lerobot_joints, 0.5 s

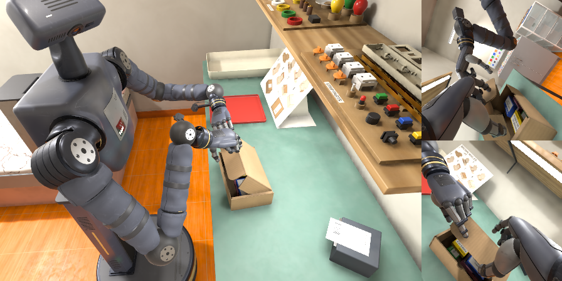R joints 29 16 -43 134 9 -94 32, 450 -18 1044, 25 11 -96, 88 39 27, 51, tips 15 1 124, 15 92 125, 6 44 75, -10 40 66, -21 39 60. L joints 18 40 -25 110 103 -60 -84, 449 85 991, 32 -56 -77, 24 83 -50, 55, tips 15 1 125, 15 -95 125, 7 -43 74, -10 -40 66, -21 -39 59. Torso joints 763. Base. Camera 379 -629 1664, 2 74 -68, 100 -6 -4
{"right_j1.pos": 28.7, "right_j2.pos": 16.0, "right_j3.pos": -43.1, "right_j4.pos": 134.4, "right_j5.pos": 9.3, "right_j6.pos": -94.5, "right_j7.pos": 31.5, "right_grip.pos": 53, "right_thumb_x.pos": 14.8, "right_thumb_y.pos": 1.5, "right_thumb_z.pos": 123.9, "right_index_x.pos": 14.8, "right_index_y.pos": 91.7, "right_index_z.pos": 125.2, "right_middle_x.pos": 6.4, "right_middle_y.pos": 44.0, "right_middle_z.pos": 74.6, "right_ring_x.pos": -9.6, "right_ring_y.pos": 40.5, "right_ring_z.pos": 66.2, "right_little_x.pos": -21.3, "right_little_y.pos": 38.9, "right_little_z.pos": 59.7, "left_j1.pos": 17.7, "left_j2.pos": 40.2, "left_j3.pos": -24.7, "left_j4.pos": 110.3, "left_j5.pos": 103.4, "left_j6.pos": -60.2, "left_j7.pos": -83.7, "left_grip.pos": 58, "left_thumb_x.pos": 15.0, "left_thumb_y.pos": 1.3, "left_thumb_z.pos": 124.9, "left_index_x.pos": 15.0, "left_index_y.pos": -95.1, "left_index_z.pos": 125.3, "left_middle_x.pos": 6.9, "left_middle_y.pos": -43.0, "left_middle_z.pos": 74.1, "left_ring_x.pos": -9.7, "left_ring_y.pos": -40.2, "left_ring_z.pos": 65.9, "left_little_x.pos": -21.3, "left_little_y.pos": -39.4, "left_little_z.pos": 59.2, "t1.pos": 763.1, "forward.pos": 0.0, "left.pos": 0.0, "turn_left.pos": 0.0}

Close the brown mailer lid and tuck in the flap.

{"right_j1.pos": 34.8, "right_j2.pos": 13.5, "right_j3.pos": -39.4, "right_j4.pos": 124.7, "right_j5.pos": 21.0, "right_j6.pos": -101.1, "right_j7.pos": 27.3, "right_grip.pos": 53, "right_thumb_x.pos": 14.7, "right_thumb_y.pos": 1.3, "right_thumb_z.pos": 123.9, "right_index_x.pos": 14.9, "right_index_y.pos": 91.7, "right_index_z.pos": 125.2, "right_middle_x.pos": 6.4, "right_middle_y.pos": 44.0, "right_middle_z.pos": 74.7, "right_ring_x.pos": -9.7, "right_ring_y.pos": 40.5, "right_ring_z.pos": 65.6, "right_little_x.pos": -21.1, "right_little_y.pos": 39.2, "right_little_z.pos": 59.4, "left_j1.pos": 17.7, "left_j2.pos": 40.2, "left_j3.pos": -24.8, "left_j4.pos": 110.1, "left_j5.pos": 103.3, "left_j6.pos": -60.2, "left_j7.pos": -83.7, "left_grip.pos": 57, "left_thumb_x.pos": 14.9, "left_thumb_y.pos": 1.2, "left_thumb_z.pos": 124.9, "left_index_x.pos": 15.0, "left_index_y.pos": -93.5, "left_index_z.pos": 126.1, "left_middle_x.pos": 5.9, "left_middle_y.pos": -43.9, "left_middle_z.pos": 74.5, "left_ring_x.pos": -9.8, "left_ring_y.pos": -40.7, "left_ring_z.pos": 66.5, "left_little_x.pos": -21.0, "left_little_y.pos": -39.4, "left_little_z.pos": 59.2, "t1.pos": 763.0, "forward.pos": -0.1, "left.pos": 0.0, "turn_left.pos": 0.0}
